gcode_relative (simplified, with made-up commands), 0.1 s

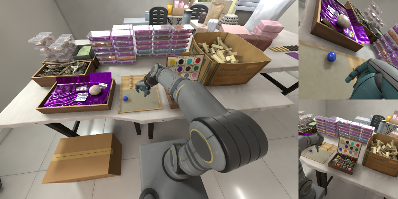R 421 138 79, 0 -1 -100, 72 70 -1, 25, tips 13 13 104, 13 65 105, 5 37 62. Base. Camera 14 148 525, 62 -9 -78, -14 -99 0

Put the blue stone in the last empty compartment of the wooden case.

G91 G1 X3.6 Y20.7 Z-2.5 A0.0 B0.0 C0.0 S25.2
